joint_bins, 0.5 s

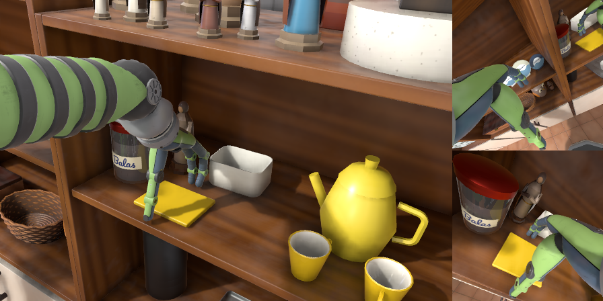R joints 16 6 19 99 -30 40 12, 619 -327 18, 0 0 -100, 100 0 0, 118, tips 15 -25 142, 23 108 144, 6 108 144. L joints -47 6 6 101 -45 69 62, 441 -5 123, 0 0 -100, -100 0 0, 118, tips 15 27 141, 23 -110 144, 6 -110 144. Torso joints 377. Camera 165 -686 408, 77 44 -46, 52 -85 6

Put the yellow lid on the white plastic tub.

128 129 127 128 127 127 128 255 128 128 128 128 128 128 128 128 128 128 128 128 128 128 128 128 255 128 128 128 128 128 128 128 128 128 128
